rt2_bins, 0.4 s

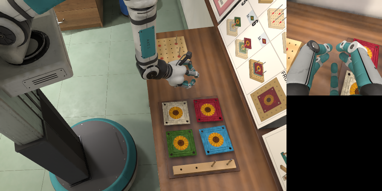R 604 -115 939, 77 0 -64, -52 -58 -63, 37, tips 0 -20 147, 19 -6 147, 12 16 147, -23 31 147, -20 -6 147. Camera 242 -611 1755, 14 51 -85, 93 -37 -6

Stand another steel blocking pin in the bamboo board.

0 112 57 128 127 127 101 196 128 128 128 128 128 128 128 128 128 128 128 128 128 128 128
